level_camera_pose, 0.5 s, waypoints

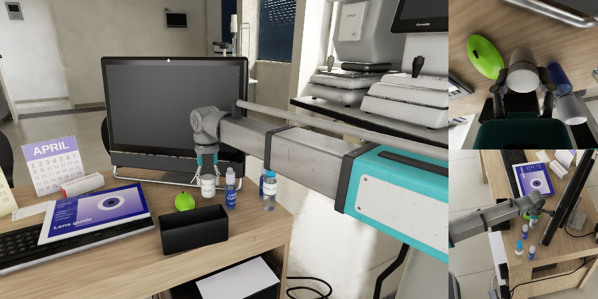R -53 393 702, 0 100 -1, 99 0 10, 39. Camera 465, 0 38 93, 100 1 0
R487598425500600499599500510039

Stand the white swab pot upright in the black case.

R487582426500600499599500510030
